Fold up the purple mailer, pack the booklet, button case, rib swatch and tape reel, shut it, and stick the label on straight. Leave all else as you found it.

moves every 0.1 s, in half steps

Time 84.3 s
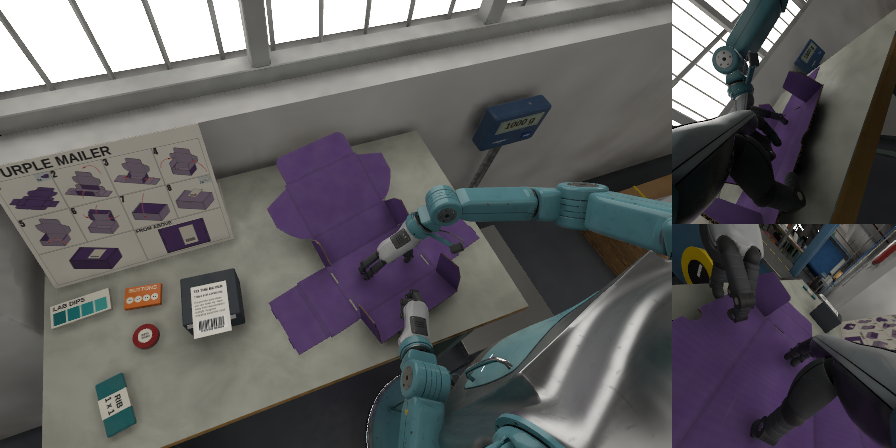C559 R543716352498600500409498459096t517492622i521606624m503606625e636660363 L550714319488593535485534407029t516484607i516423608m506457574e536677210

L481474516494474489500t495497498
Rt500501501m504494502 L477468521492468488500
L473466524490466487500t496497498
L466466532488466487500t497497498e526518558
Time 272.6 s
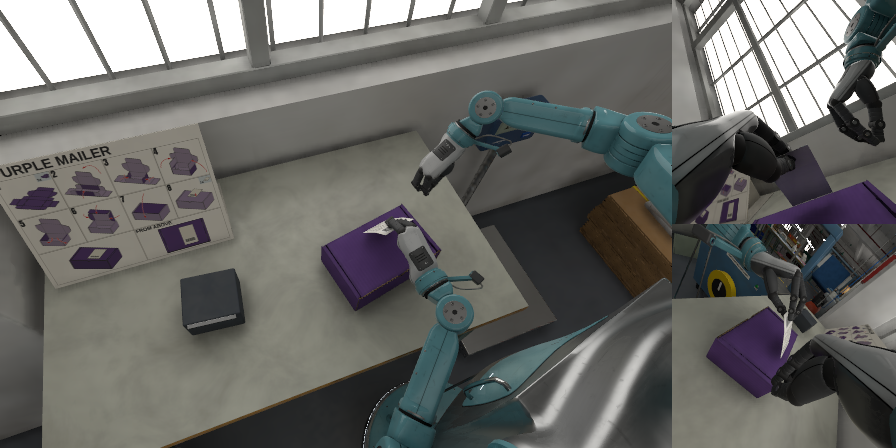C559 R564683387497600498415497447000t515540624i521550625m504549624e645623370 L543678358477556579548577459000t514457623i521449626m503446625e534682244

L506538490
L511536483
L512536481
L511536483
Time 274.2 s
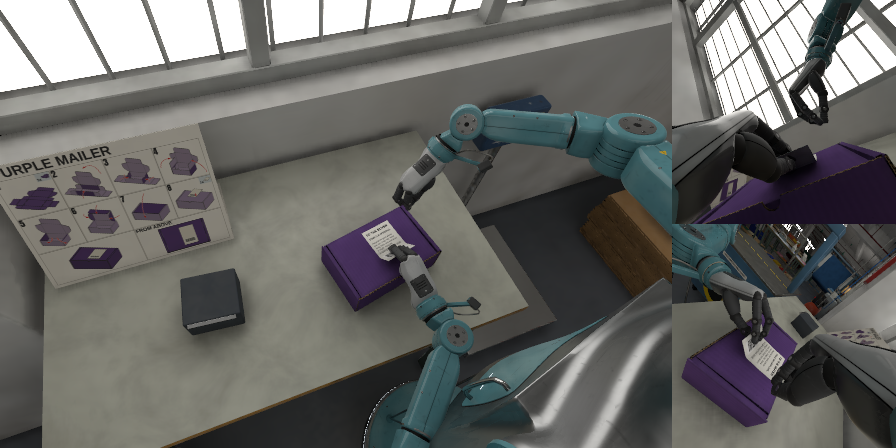C559 R551685376498600498415497447000t515541624i521551625m504549624e638624370 L547694351478556579548577458000t514457623i521450625m503446625e535683238

R431520440e447508492
R443530449
R458542460
R471548471
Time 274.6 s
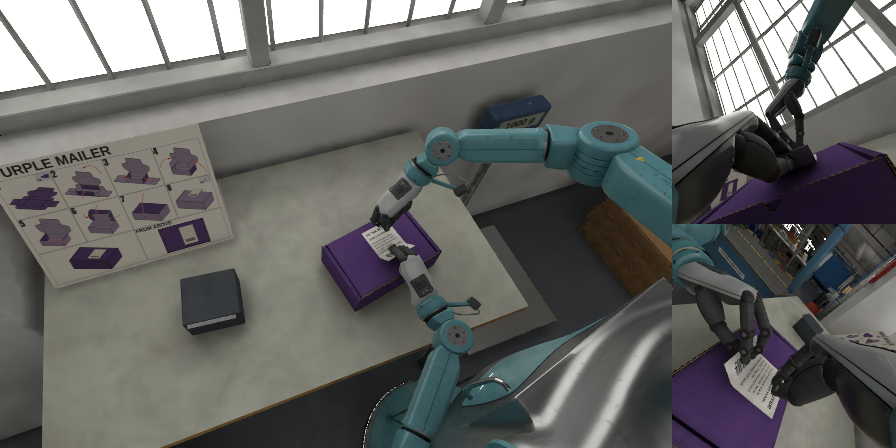C559 R540690366498600498415497447000t515540624i521551625m504549624e628627368 L547694351478556579548577458000t514457623i521450625m503446625e535683237

R484542485
R496530494i500498499
R500524500
R502526501t501508497i500494498m500498499 Lt505480492i498520490m501508496
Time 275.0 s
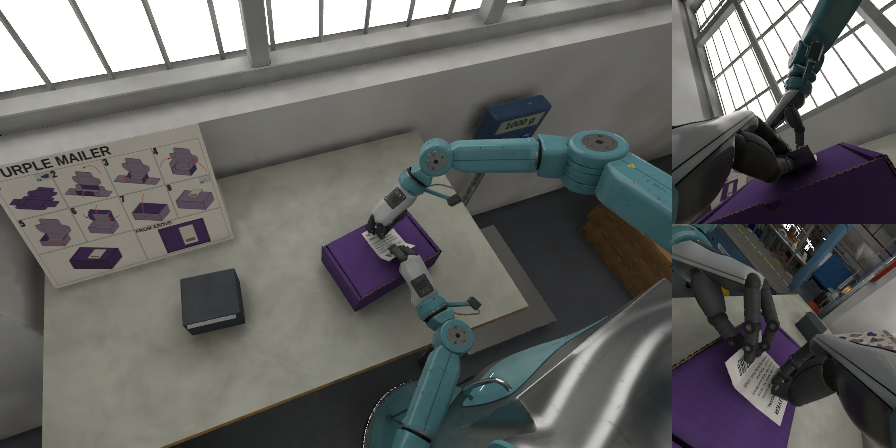C559 R538697365497600498415496447000t515541624i521551625m504549624e625630366 L547694351478556579548577459000t514457623i521450625m503446625e535683238

Rt502520491i499486494m501494497 L499500502t502493498i499507497m501503499
R501524498t504531484i498479489m501490495 L496496505t500501500i500499500m500499500
Rt504531484i496480489m501491495 L495494507i500499500
L495496507t500502500i500498500m499498500
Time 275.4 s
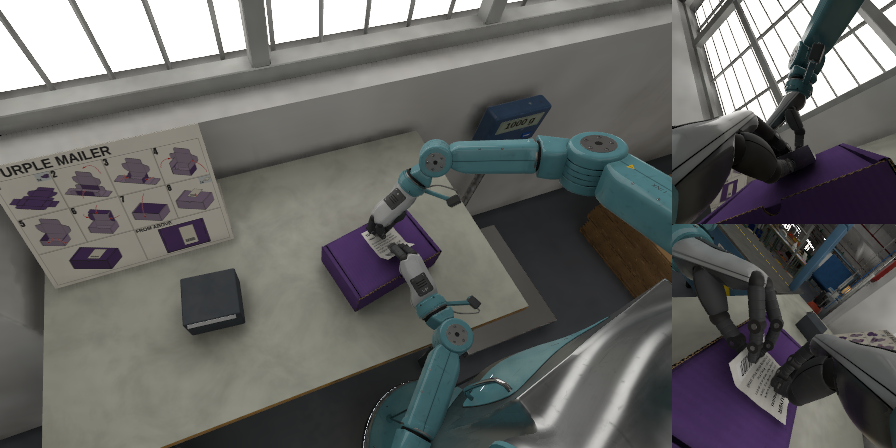C559 R538697364497600498415496447000t514545622i522547624m505547623e625631366 L547693351478556579548577458000t514459623i521448626m503445625e535683238

Ri497481490 L495496507t500502500i500498500m500497500
L494494504t501506500i500493500m500494500
L499488497t501510500i500490499m501494500
L504482489t502510501i500492500
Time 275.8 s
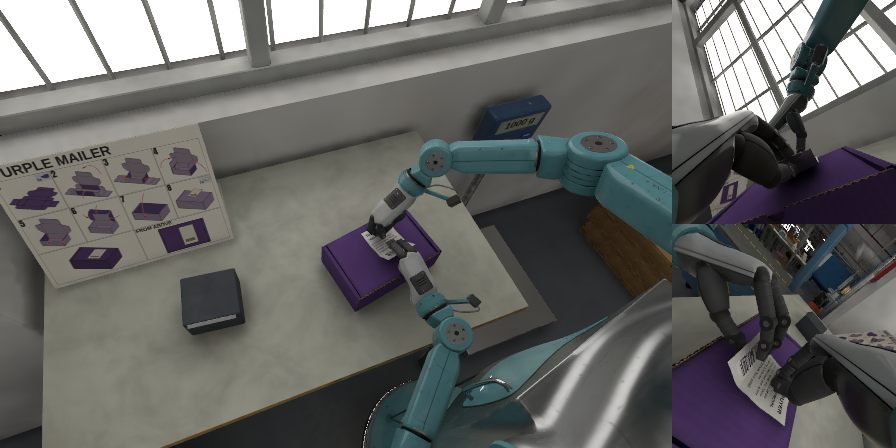C559 R538697364497600498415496447000t514545622i521547624m506547623e625631366 L546691351478556579548577458013t514467624i521440625m504439625e535683238

L510478485t502508500
L514476482t503507500i500497500m500497500
L516470476501504498500
L514468471501506498500t503501500
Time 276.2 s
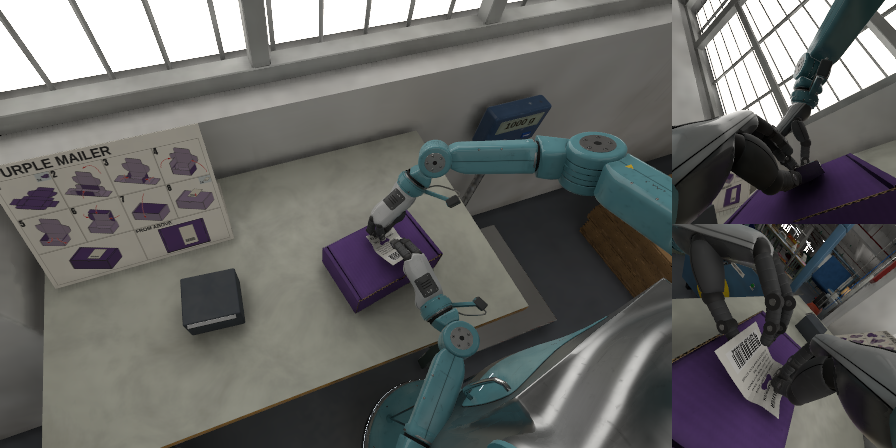C559 R537697364496600497415496447000t514545622i521548624m506547624e625631366 L548686348479556580547578458026t514477624i521437625m504436625e536683235

L513466467498510499500t503497499
L500472468498516499500t500497500i500497500m500498500e463496468
L482476469500524500500t499497500e431488462
L468478466500530500500
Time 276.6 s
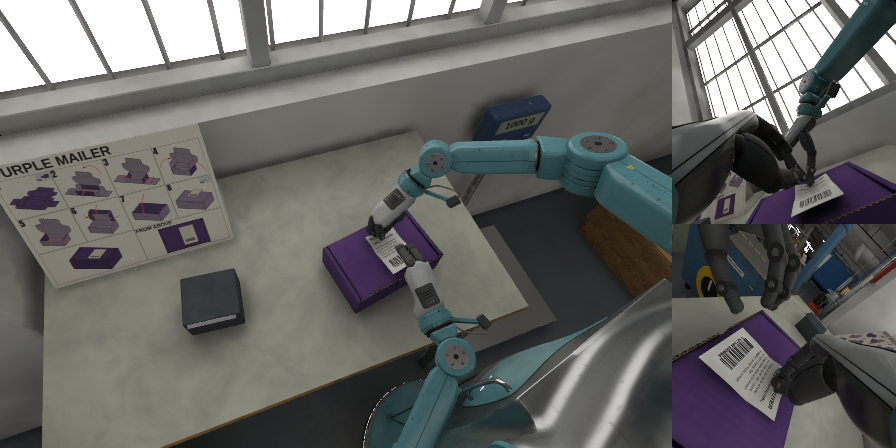C559 R537697364496600498415495447000t514545622i521548625m506547624e625631366 L547680340490557582541577451025t515474624i521434625m504434625e528682227

L458480464500534500500
L457482468500534500500
L473490481500522500500
L489498496
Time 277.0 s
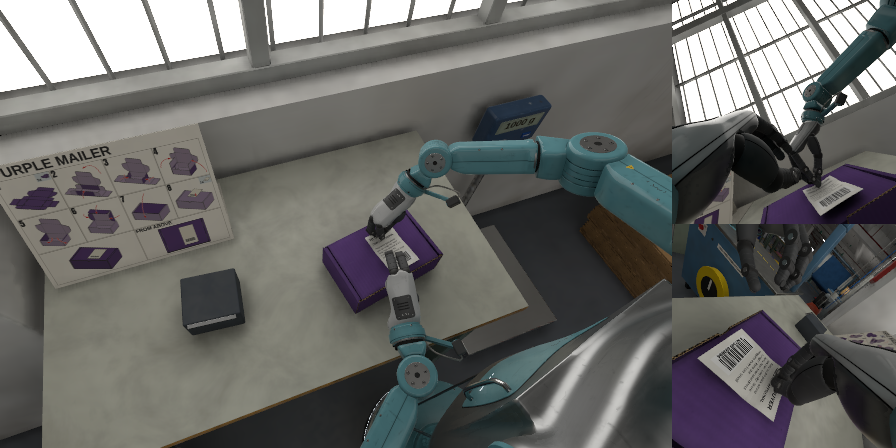C559 R537697364496600498415496447000t514545622i521548624m506547624e625631366 L541677334506557582531577444024t515473624i521433625m504434625e509674219

hold
hold
hold
hold
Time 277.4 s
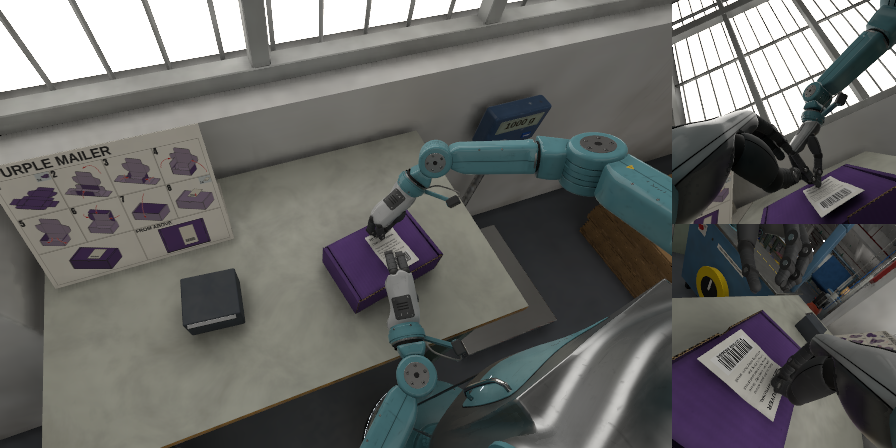C559 R537697364496600498415495447000t514545622i521548624m506547624e625631366 L541677334506557582531577444024t515473624i521433625m504434625e508674219

hold
hold
hold
R507504505 L454498492501516498500t500506500i500494500m500493500
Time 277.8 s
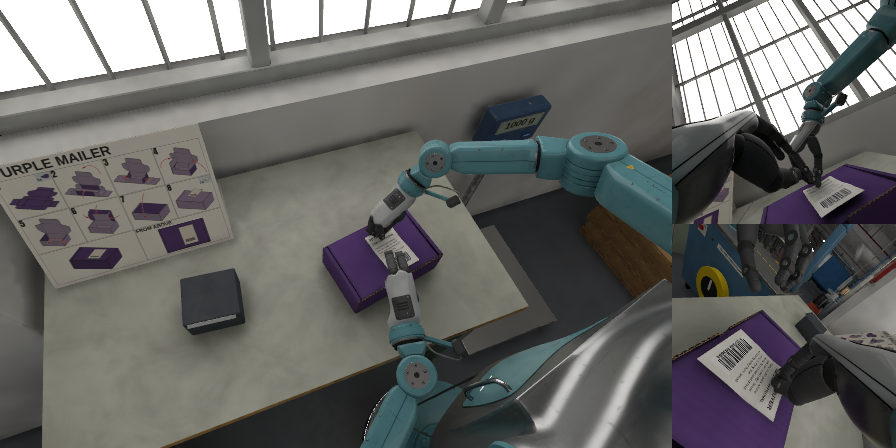C559 R538697364496600498415496447000t514545622i521548625m506547624e625631366 L541677334507557582530577444024t515473624i521433625m504434625e508674219

R504486506 L410492482501532498500t500512500i500488500m500488500
R496484511 L409490479500532500500t500512500i500488500m500488500
R490488515e487488499 L434492482500524500500
R491496518 L448492486500520500500
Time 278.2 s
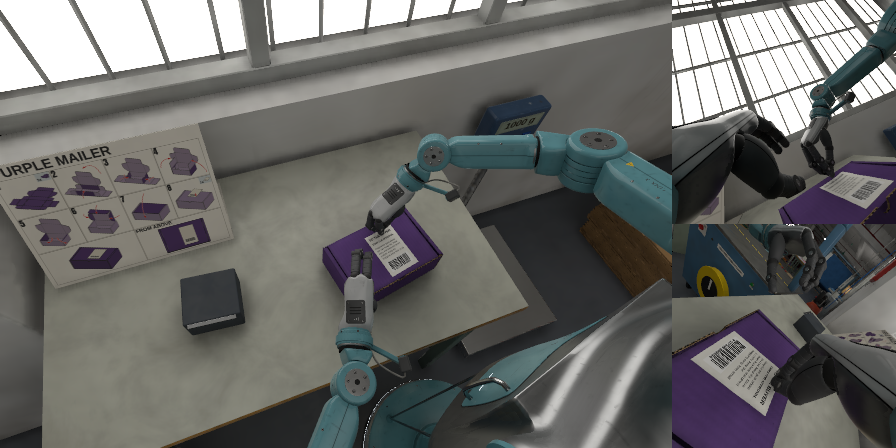C559 R537694367497600498415496447000t514546622i521549625m506547624e624629366 L524675330524556579518577439049t515485624i521421625m504421625e492661211

R490498520 L451492489500518500500e542518465
R490506513 L442498488500518500500e592556470
R496514505 L436500481500520500500e584554490
R502520501t504522488i498483491m499494496 L433502480497522501500e541532510
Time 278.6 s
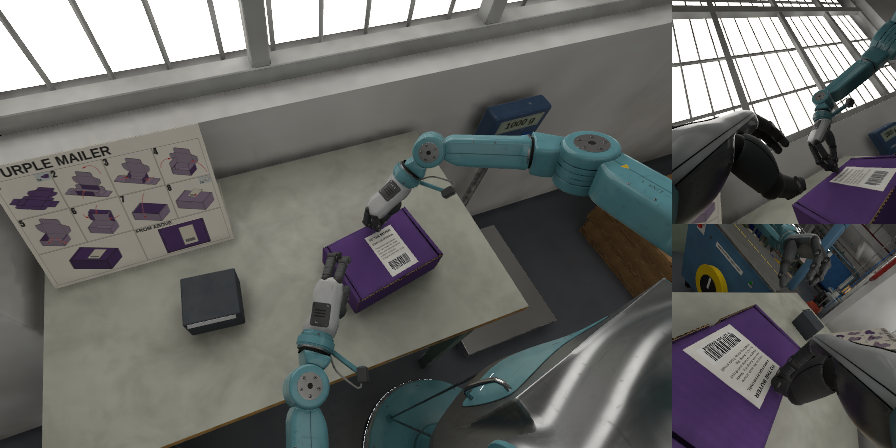C559 R536696369497600498415496447000t514546622i521549625m506547624e621630365 L512674326536557574509577437050t515485624i521420625m504421625e505668205

R504512495t502515493i499488495m498497499 L445494487500518500500e507512516
R511492483t501507496i500494497m498500500 L473494493500510500500
R522484466t500498499i499500500m498503501
R530486452t500495500i498503501m499504501 L502500501
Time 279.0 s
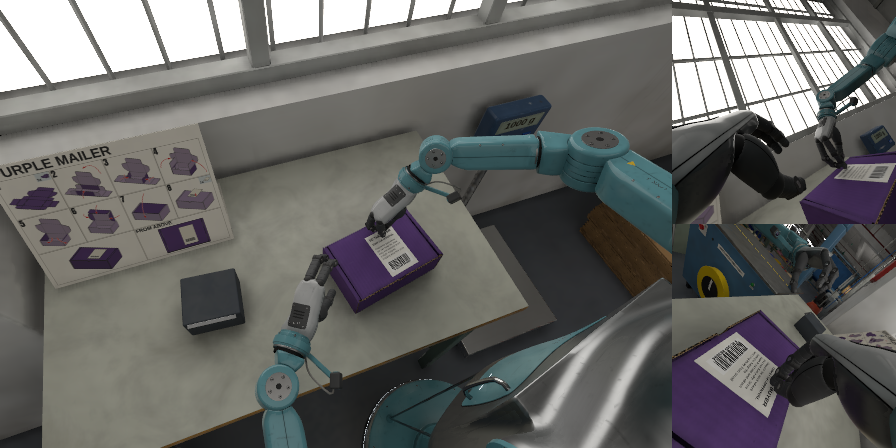C559 R539695364497600498415497447000t514545621i523549625m503548624e625629366 L507674325541557572504577436050t515485624i521420625m504421625e505669207

R529504455t500496501m499503502
R513520477
R506520491
R503494493t501504499i499497499m501498499
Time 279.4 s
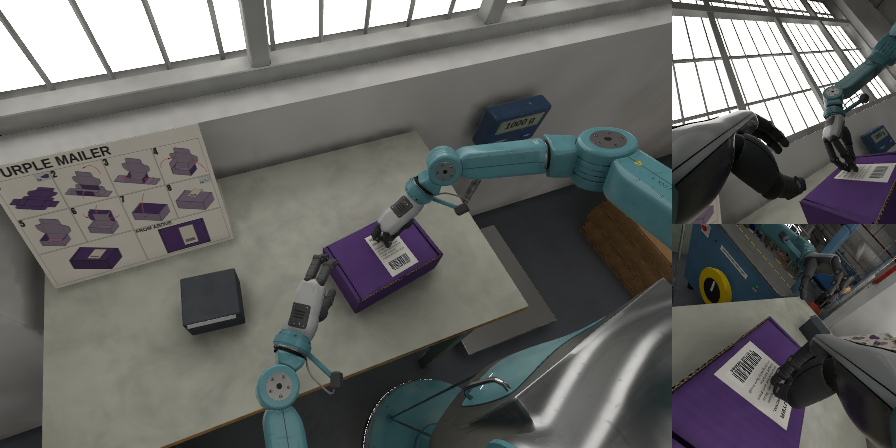C559 R541697359497600498415496447000t513541622i523550626m503550625e630630367 L507674325540557572504577436050t515485624i521420625m504421625e505669207

R512486486t502516493i498489495m501495497
R517488474t503522489i498485492m501492495e519482507
R517502474t502513494i499491496m501495497
R509520484t502503499i501498500m501498500
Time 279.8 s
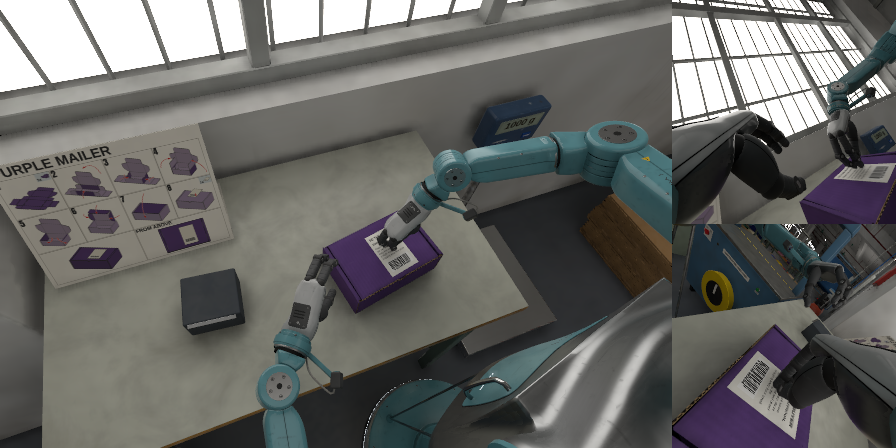C559 R544695355497600498415497447000t510546620i517548624m502550625e633627369 L507674325540557572504577436050t515485624i521420625m504421625e505669207

R504520495t504495502i505502502m501501501
R504496495t501495501i501503501
R510484485
R515488474
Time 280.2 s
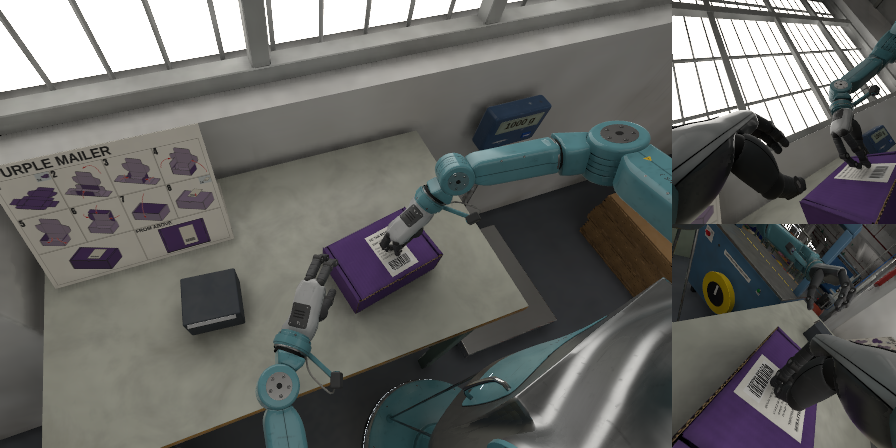C559 R546695352497600498415497447000t512542621i522548625m503551626e634627369 L507674325540557572504577436050t515485624i521420625m504421625e505669207

R517504472
R510520485m501499499
R503506497
R501460503e505472509
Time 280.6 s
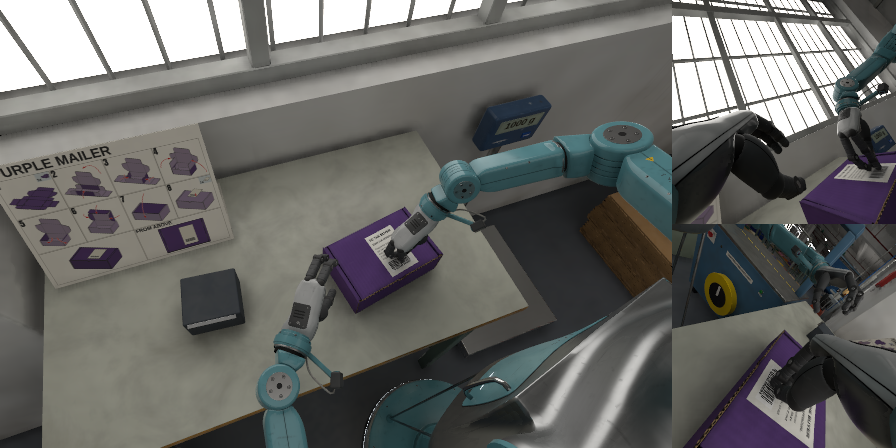C559 R548696349497600498415497447000t512541621i522547625m503551625e636628369 L507674325540557572504577436050t515485624i521420625m504421625e505669207

R511432515t501498501i501505502m500501500
R531442540t501492502i502511503m500507501
R550464563t501484502i502519503m499517502
R557476574t501483501i501520502m500513500
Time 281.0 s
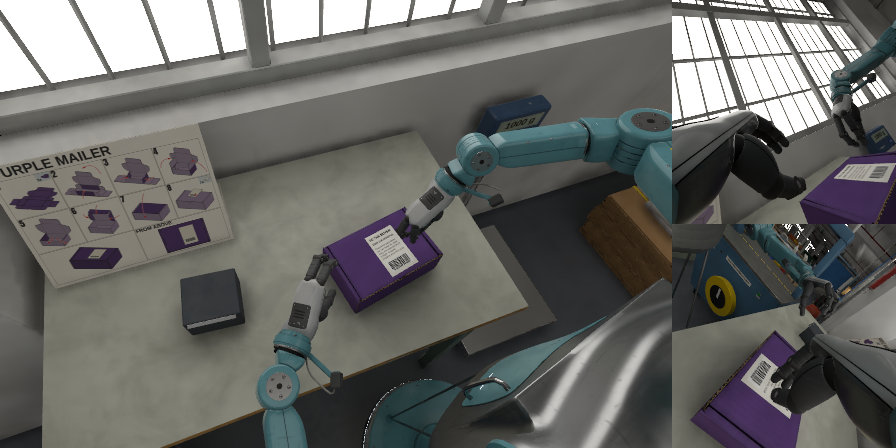C559 R555684359497600498415496447013t513531623i524558628m503561627e644621371 L507674325540557572504577436050t515485624i521420625m504421625e505669207

R557482574i500516500m501512500
R555484573t501495501i499510499m501506499e542492497
R557484572i498504498e538486498
R557482572
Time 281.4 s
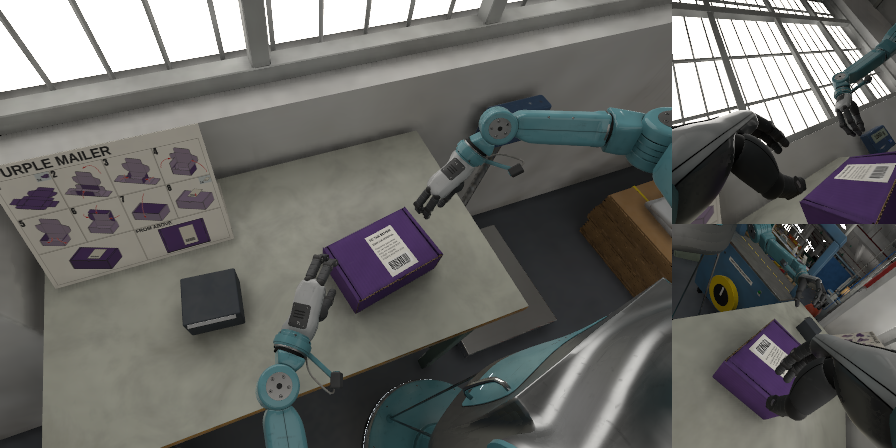C559 R568681375497600498415496447032t514523624i522570627m504569626e653620370 L507674325540557572504577436050t515485624i521420625m504421625e505669207

R547486560t501501500i499499499
R524492531
Rt501501500i499499499
hold
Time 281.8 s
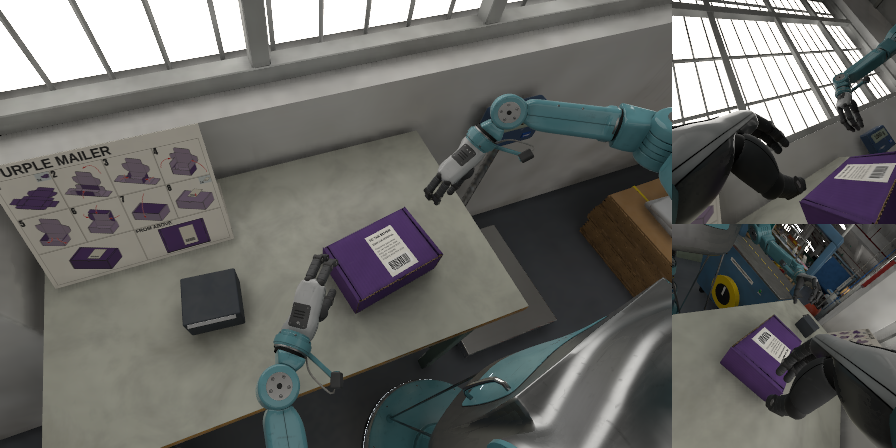C559 R572679381497600498415496447031t514524624i521569626m504570626e657619370 L507674325540557572504577436050t515485624i521420625m504421625e505669207

hold
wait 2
L501498498
hold
hold
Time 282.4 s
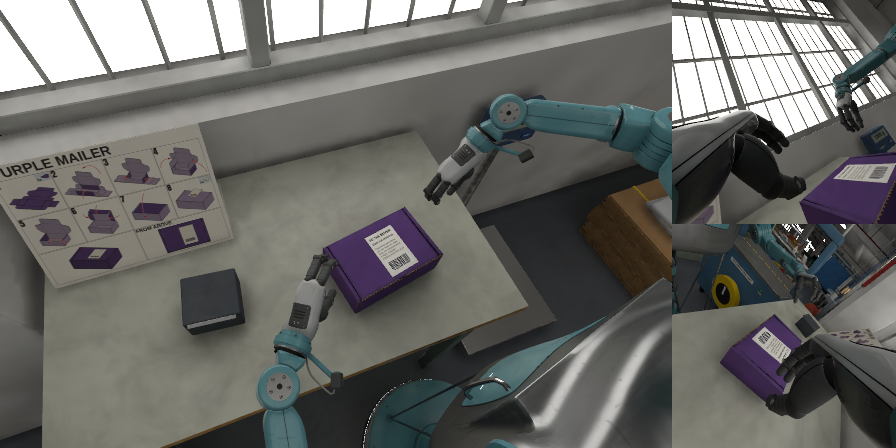C559 R572679381497600498415497447030t515524624i521569625m504570626e656619370 L507673325540557572504577436050t515485624i521420625m504421625e505669207

hold
R481510467t500504500i500496500m500494499
R462518433
R453522419t500504500i500496500m500495500
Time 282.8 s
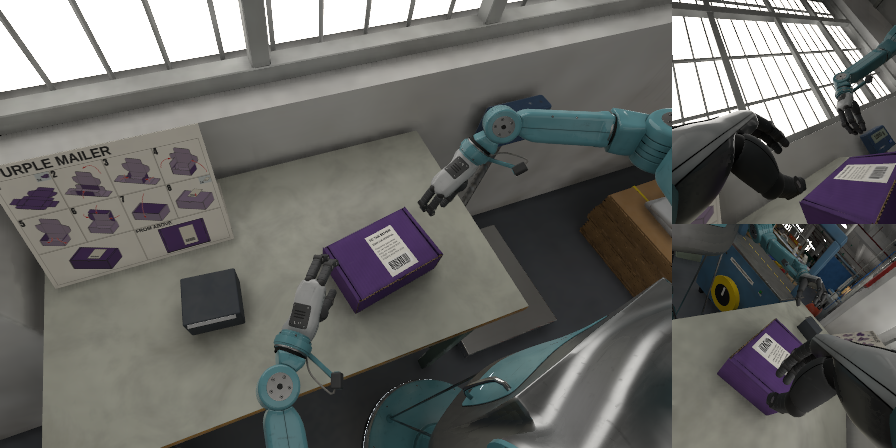C559 R567682372497600498415497447023t515527624i521566625m504565625e655620370 L507673325540557572504577436050t515485624i521420625m504421625e505669207

R453520419t500504500i500496500m500496500e471502503
R455522418t500504500i500496500m500496500e466500504
R456522420t500504500i500496500m500495500
R456526431t500504500i500496500m500495500
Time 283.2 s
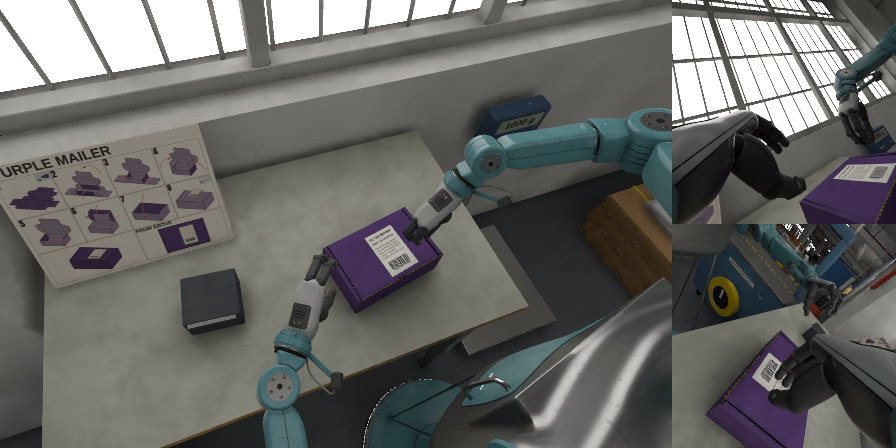C559 R557686355497600498415497447014t515532624i521561625m504560625e648621371 L507673325540557572504577436050t515485624i521420625m504421625e505669207

R458532442499502502500t500504500i500496500m500495500
R463540457500504500500t500504500i500495500m500495500
R470542468500504500500t500504500i500495500m500495500
R481540482t500504500i500495500m500495500
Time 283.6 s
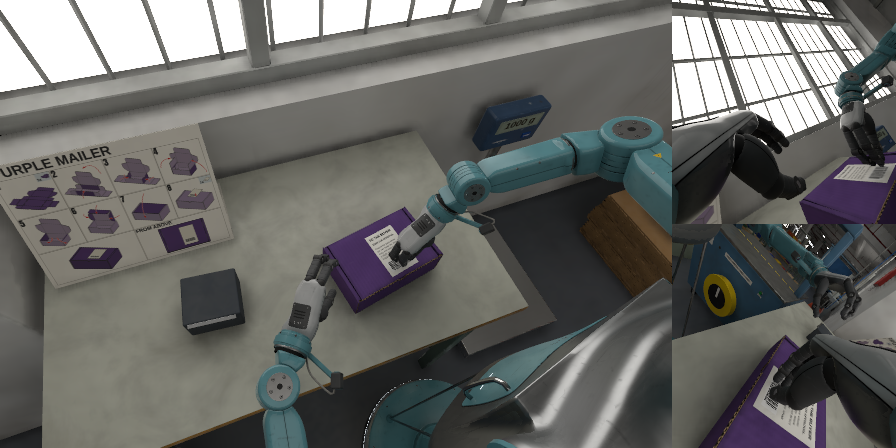C559 R550695346498600498414497449003t515536624i521556625m504554625e639625370 L507673325540557572504577436050t515485624i521420625m504421625e505669207

R493532495t500504500i500495500m500496500
R494506510t500504500i500495500e494498500
R489484523t500504500
R476482540t500504500
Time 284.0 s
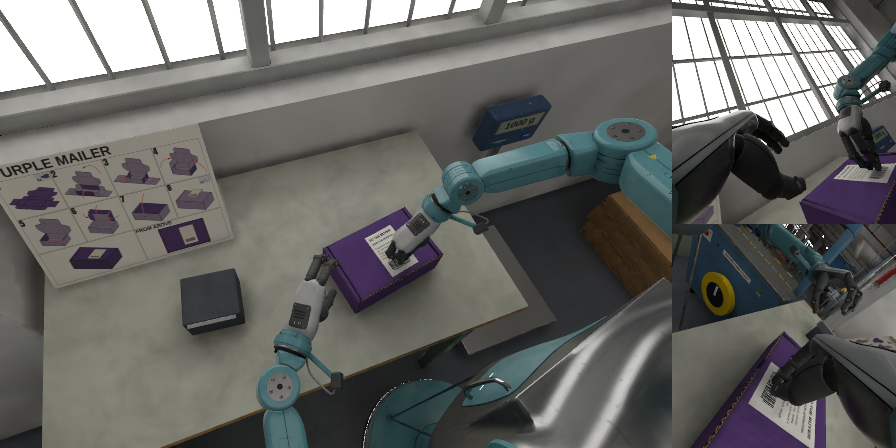C559 R548696348497600498414497449000t515540624i521552626m504551625e637626369 L507673325540557572504577436050t515485624i521420625m504421625e505669207

R469490550t501512496i500491496m500496498
R467498556t503524489i499483492m501492496
R470502555t504532482i498477488m501489494
R480516535t505531483i498477488
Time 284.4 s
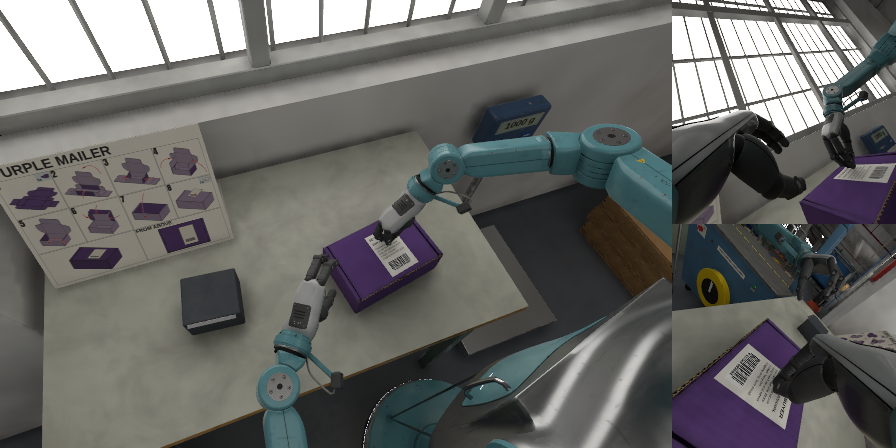C559 R541695360497600498414497449000t514545623i520551625m504548624e630628368 L507673325540557572504577436050t515485624i521420625m504421625e505669207

R491524516
R491504516t504522488i499482491m500494496
R487486527t503514493i499488495m500497498
R487498523t504524487i498481490m501494496
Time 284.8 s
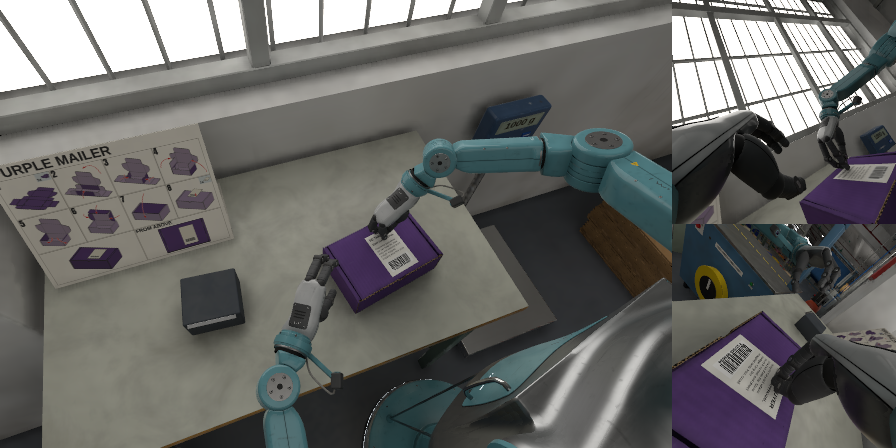C559 R539695365497600498414496449000t514545622i522550625m503547624e627630367 L507674325540557572504577436050t515485624i521420625m504421625e505669207

R495520507t505528485i497479489m502493496
R500522500m502492496e497504497
R502508501t506527485i497480489
R504476501m501491495
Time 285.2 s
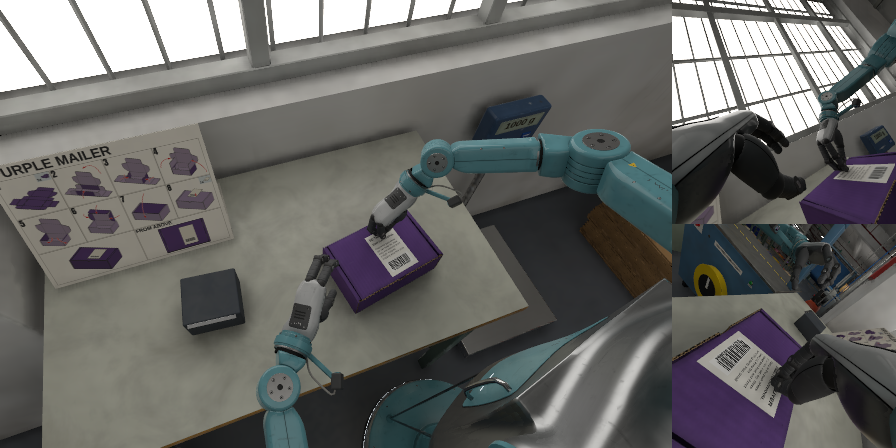C559 R538697365497600498414497449000t515547622i522549625m506548624e626630366 L507674324540557572504577436050t515485624i521420625m504421625e505669207

R510442502t505526486
R534432511t502514492i498490494m498499497
R561452520t499491499i500509500m496516501
R580472527t499474502i501526503m498523503e577478513
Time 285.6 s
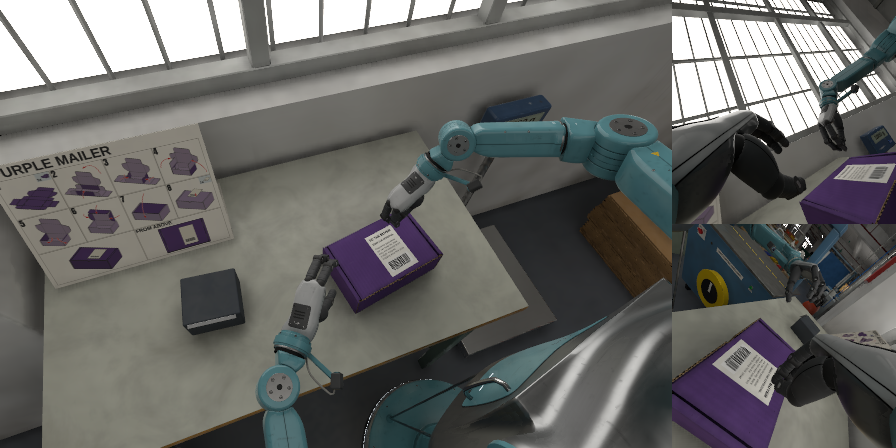C559 R547685368497600498414497449000t514545621i522554625m505555624e634624370 L507673324540557572504577436050t515485624i521420625m504421625e505669207

R585480530t499470503i501523502m498521503e581480508
R586482528t500478502i500517500m499516501e581486502
R586482528m499508499e579488497
R586484528i499502499m500504499e574488493
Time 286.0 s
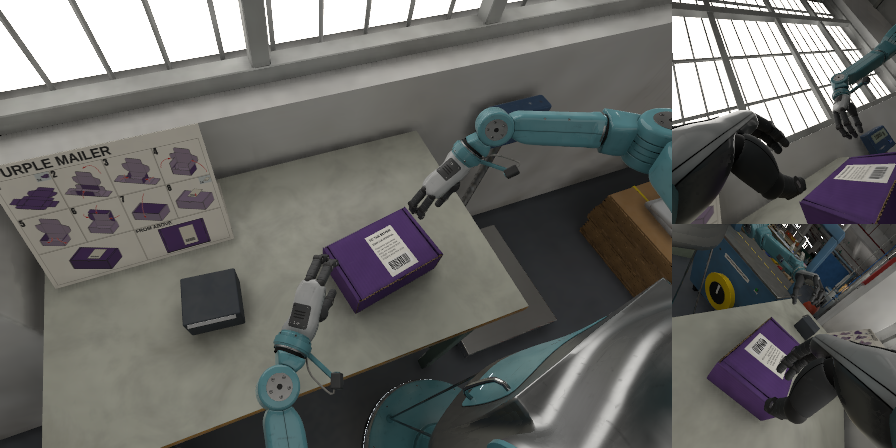C559 R566681374497600498414496449042t514518624i522575626m503575626e652620370 L507673325540557572504577436050t515485624i521420625m504421625e505669207

R580484527
R550490516t500500501i499500500
R517498505i499499500m500499500
Rt501502501
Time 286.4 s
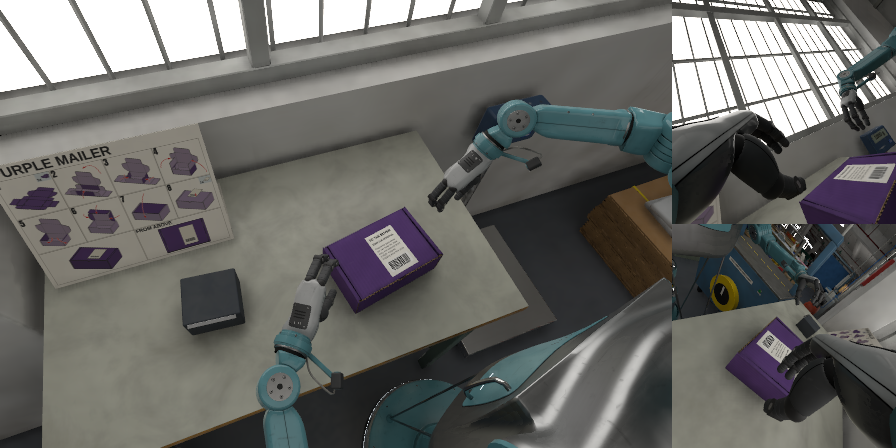C559 R575679377497600498414496449042t514518624i521575626m504575625e661619369 L507673325540557572504577436050t515485624i521420625m504421625e505669207

hold
hold
hold
R471506493t500505500i500493500m500495500
R440512483
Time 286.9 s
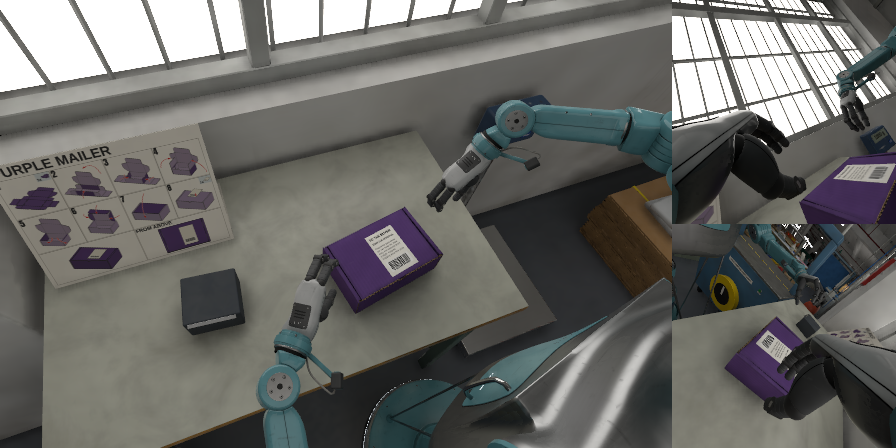C559 R573680376497600498414496449038t515520625i521573626m504574625e659620369 L507673325540557572504577436050t515485624i521420625m504421625e505669207

R427514477t500505500i500493500m500495500
R430514476t500505500i500493500m500495500e439506506
R432514477t500505500i500493500m500495500e438504503
R430514476t500505500i500493500m500495500e435506500
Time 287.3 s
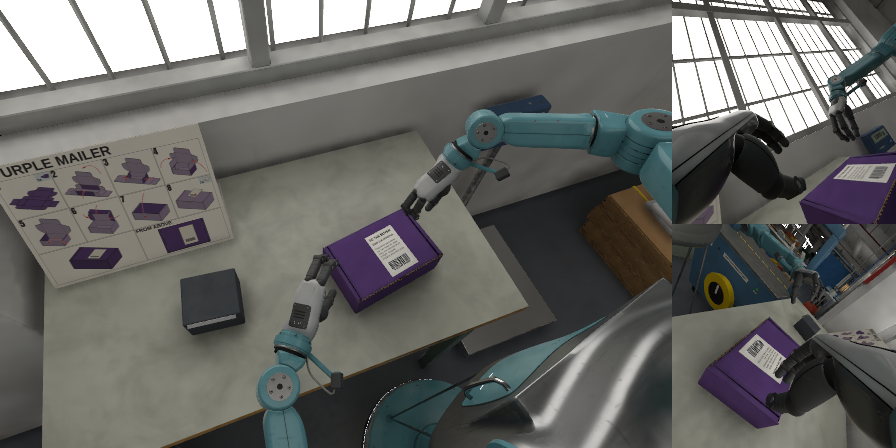C559 R557683371498600498414497449024t515527625i521564626m504567625e645621371 L507673325540557572504577436050t515485624i521420625m504421625e505669207

R430518476t500505500i500492500m500495500
R435522479t500505500i500493500m500495500
R449526482t500505500i500492499m500495500
R464532483t500505500i500493499m500494500
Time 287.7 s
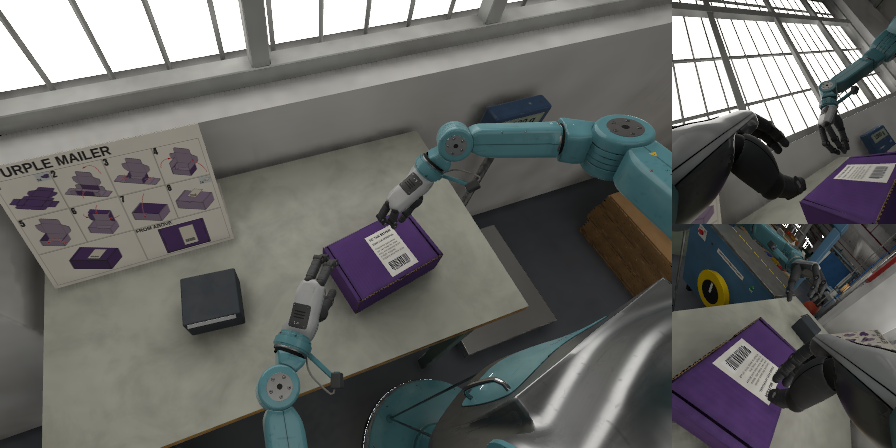C559 R544687367498600498414497449011t515532625i521555626m504561626e632625369 L507673325540557572504577436050t515485624i521420625m504421625e505669207

R472538484t500505500m500494500
R475540486t500506500m500494500
R486534492t500506500m500494500
R497528497t500506500m500495500
